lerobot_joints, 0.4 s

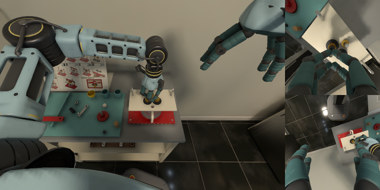R joints 152 29 -120 94 -38 95 142, 403 -119 420, 0 0 -100, 0 100 0, 112, tips 19 -66 131, 19 66 131, -19 66 131, -19 -66 131. L joints 107 31 -105 105 -77 81 43, 441 81 182, 0 0 -100, 89 -46 0, 0, tips 19 5 131, 19 -9 131, -19 -9 131, -19 6 131. Torso joints 731. Base. Camera 126 23 585, 60 19 -78, 30 -95 0
{"right_j1.pos": 152.1, "right_j2.pos": 28.5, "right_j3.pos": -120.4, "right_j4.pos": 93.6, "right_j5.pos": -38.3, "right_j6.pos": 94.6, "right_j7.pos": 142.1, "right_grip.pos": 100, "right_thumb_x.pos": 18.6, "right_thumb_y.pos": -65.9, "right_thumb_z.pos": 131.1, "right_index_x.pos": 18.6, "right_index_y.pos": 65.7, "right_index_z.pos": 131.2, "right_middle_x.pos": -18.6, "right_middle_y.pos": 65.7, "right_middle_z.pos": 131.2, "right_ring_x.pos": -18.6, "right_ring_y.pos": -65.7, "right_ring_z.pos": 131.2, "left_j1.pos": 107.3, "left_j2.pos": 31.4, "left_j3.pos": -105.1, "left_j4.pos": 104.5, "left_j5.pos": -77.2, "left_j6.pos": 80.7, "left_j7.pos": 42.7, "left_grip.pos": 0, "left_thumb_x.pos": 18.8, "left_thumb_y.pos": 4.9, "left_thumb_z.pos": 131.4, "left_index_x.pos": 18.6, "left_index_y.pos": -9.4, "left_index_z.pos": 131.1, "left_middle_x.pos": -18.6, "left_middle_y.pos": -8.8, "left_middle_z.pos": 131.0, "left_ring_x.pos": -18.6, "left_ring_y.pos": 5.7, "left_ring_z.pos": 131.4, "t1.pos": 730.7, "forward.pos": 0.0, "left.pos": 0.0, "turn_left.pos": 0.0}

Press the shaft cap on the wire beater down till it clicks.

{"right_j1.pos": 152.0, "right_j2.pos": 28.4, "right_j3.pos": -120.4, "right_j4.pos": 93.4, "right_j5.pos": -38.3, "right_j6.pos": 94.6, "right_j7.pos": 142.0, "right_grip.pos": 100, "right_thumb_x.pos": 18.6, "right_thumb_y.pos": -65.8, "right_thumb_z.pos": 131.2, "right_index_x.pos": 18.6, "right_index_y.pos": 65.7, "right_index_z.pos": 131.2, "right_middle_x.pos": -18.6, "right_middle_y.pos": 65.7, "right_middle_z.pos": 131.2, "right_ring_x.pos": -18.6, "right_ring_y.pos": -65.7, "right_ring_z.pos": 131.2, "left_j1.pos": 105.7, "left_j2.pos": 31.2, "left_j3.pos": -106.2, "left_j4.pos": 104.7, "left_j5.pos": -78.9, "left_j6.pos": 79.1, "left_j7.pos": 42.6, "left_grip.pos": 0, "left_thumb_x.pos": 18.8, "left_thumb_y.pos": 0.2, "left_thumb_z.pos": 129.6, "left_index_x.pos": 18.6, "left_index_y.pos": -3.5, "left_index_z.pos": 128.6, "left_middle_x.pos": -18.6, "left_middle_y.pos": -3.0, "left_middle_z.pos": 128.5, "left_ring_x.pos": -18.6, "left_ring_y.pos": -1.1, "left_ring_z.pos": 128.8, "t1.pos": 730.6, "forward.pos": -0.2, "left.pos": 0.0, "turn_left.pos": 0.0}
